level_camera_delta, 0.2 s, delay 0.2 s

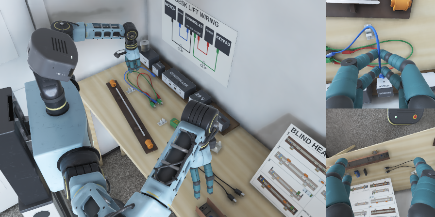R 80 744 474, 0 100 0, -37 0 93, 112, tips 19 -66 131, 19 66 131, -19 66 131, -19 -66 131. L -155 1030 1274, 0 100 0, -46 0 89, 0, tips 18 2 131, 19 -8 131, -19 -5 131, -19 8 132. Base. Camera 1142, 0 72 69, 100 0 0

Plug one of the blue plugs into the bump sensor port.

R500500500500500500500i500500500m500500500r500500500 L556430473500531500500t501476484i500536473m500537472r500462472 B500500500
